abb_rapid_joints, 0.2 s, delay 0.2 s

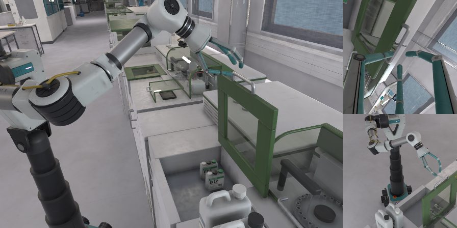R joints 89 5 -64 75 52 -73 35, 798 170 1391, 66 41 -63, 53 33 78, 36, tips 0 -26 200, 21 12 199, -21 12 200. Torso joints 503. Base. Camera 839 -619 1628, -29 84 -47, 95 30 -4
MoveAbsJ [89.1,4.6,-63.7,75.5,52.4,-72.7,34.5], vmax, fine, tool0;
g_MoveTo 36.3;
Set_thumb [0.0,-25.6,199.8];
Set_index [20.9,12.0,199.5];
Set_middle [-20.8,11.7,199.6];
Set_torso [502.8];
Set_base [0.0,0.0,0.0];

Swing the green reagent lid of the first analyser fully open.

MoveAbsJ [90.8,9.1,-60.4,85.3,55.3,-80.5,37.5], vmax, fine, tool0;
g_MoveTo 36.4;
Set_thumb [0.0,-24.4,199.3];
Set_index [21.4,12.4,199.6];
Set_middle [-21.6,12.4,199.9];
Set_base [-0.2,0.0,0.0];
